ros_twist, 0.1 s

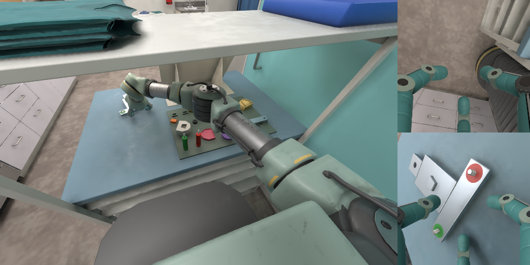R 732 111 34, 60 21 -77, -73 -25 -64, 70, tips 0 -43 147, 37 21 147, -38 21 147. L 302 521 156, 0 0 -100, 72 -70 0, 50, tips 0 33 147, 29 -16 147, -29 -16 147. Base. Head -18 48. Camera 101 -20 466, 64 -20 -74, -30 -95 0

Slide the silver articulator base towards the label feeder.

right_twist: {linear: {x: 0.034, y: -0.030, z: 0.039}, angular: {x: -0.44, y: -0.22, z: 0.61}}
right_gripper: {position: 0.070}
right_thumb: {thumb_x: 0.000, thumb_y: 0.000, thumb_z: 0.000}
right_index: {index_x: 0.000, index_y: 0.000, index_z: 0.000}
right_middle: {middle_x: 0.000, middle_y: 0.000, middle_z: 0.000}
left_twist: {linear: {x: 0.002, y: -0.004, z: 0.001}, angular: {x: 0.00, y: 0.00, z: 0.00}}
left_gripper: {position: 0.050}
left_thumb: {thumb_x: 0.000, thumb_y: 0.000, thumb_z: 0.000}
left_index: {index_x: 0.000, index_y: 0.000, index_z: 0.000}
left_middle: {middle_x: 0.000, middle_y: 0.000, middle_z: 0.000}
cmd_vel: {linear: {x: 0.000, y: 0.000}, angular: {z: 0.00}}
head: {pan: 0.00, tilt: 0.00}
